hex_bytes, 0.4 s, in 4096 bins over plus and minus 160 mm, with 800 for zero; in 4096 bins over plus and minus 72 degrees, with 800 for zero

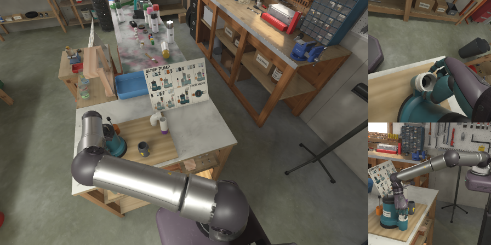R -403 798 381, 15 98 15, -47 21 -86, 30, tips 12 16 124, 18 77 125, 6 45 63, -10 43 56, -22 42 51. Base. Camera 1765, 0 79 61, 100 0 0

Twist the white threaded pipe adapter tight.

80480A7F17F28007C6D828207FD7F47F4804802800800800800800800800800800800800800
